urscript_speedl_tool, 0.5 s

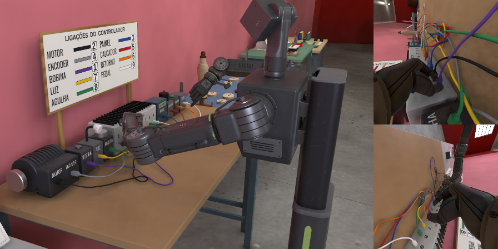R 41 482 1666, -55 81 18, -30 0 -95, 14, tips 12 21 104, 13 58 105, 6 36 62, -8 34 55, -18 33 50. L -237 602 1486, -59 74 31, -45 1 -89, 1, tips 15 -30 104, 14 -50 106, 6 -37 53, -8 -36 47, -19 -35 43. Base. Camera 652, 1 33 94, 100 -2 0

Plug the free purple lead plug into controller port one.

speedl(in_tool([0.000, 0.000, 0.000, 0.00, 0.00, 0.00]), a=5) # right
rq_move(210) # right
set_thumb([0.000, 0.000, 0.000]) # right
set_index([0.000, 0.000, 0.000]) # right
set_middle([0.000, 0.000, 0.000]) # right
set_ring([0.000, 0.000, 0.000]) # right
set_little([0.000, 0.000, 0.000]) # right
speedl(in_tool([-0.011, 0.001, 0.011, 0.00, 0.00, 0.00]), a=5) # left
rq_move(255) # left
set_thumb([0.002, -0.014, -0.012]) # left
set_index([0.003, 0.012, -0.012]) # left
set_middle([0.000, 0.000, 0.000]) # left
set_ring([0.000, 0.000, 0.000]) # left
set_little([0.000, 0.000, 0.000]) # left
set_base([0.000, 0.000, 0.000])
